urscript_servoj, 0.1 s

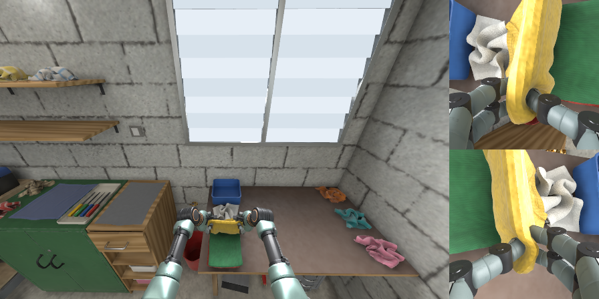R joints 27 -10 65 10 -62 0, 666 -77 166, 47 33 -82, 88 -9 46, 0, tips 0 -6 142, 12 10 145, -12 11 145. L joints 27 -10 64 10 -62 0, 667 72 167, 46 -33 -82, -88 -8 -46, 2, tips 0 8 141, 12 -11 146, -12 -12 145. Torso joints 941. Base. Head 0 28. Camera 147 0 891, 88 0 -47, 0 -100 0
servoj([0.4642, -0.1768, 1.1293, 0.1757, -1.0841, 0.0015]) # right
rq_move(255) # right
set_thumb([0.000, -0.006, 0.142]) # right
set_index([0.012, 0.010, 0.145]) # right
set_middle([-0.012, 0.011, 0.145]) # right
servoj([0.4745, -0.1813, 1.1132, 0.1800, -1.0847, -0.0078]) # left
rq_move(251) # left
set_thumb([0.000, 0.008, 0.141]) # left
set_index([0.012, -0.011, 0.146]) # left
set_middle([-0.012, -0.012, 0.145]) # left
set_torso([0.941])
set_base([0.000, 0.000, 0.0000])
set_head([0.0009, 0.4872])

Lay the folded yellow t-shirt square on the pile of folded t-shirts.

servoj([0.3817, -0.1585, 1.1925, 0.2581, -1.0541, -0.0420]) # right
set_thumb([0.000, 0.015, 0.129]) # right
set_index([0.012, -0.011, 0.135]) # right
set_middle([-0.012, -0.011, 0.134]) # right
servoj([0.3925, -0.1605, 1.1735, 0.2702, -1.0488, -0.0578]) # left
rq_move(255) # left
set_thumb([0.000, -0.013, 0.129]) # left
set_index([0.012, 0.010, 0.135]) # left
set_middle([-0.012, 0.009, 0.135]) # left
set_head([0.0006, 0.4896])
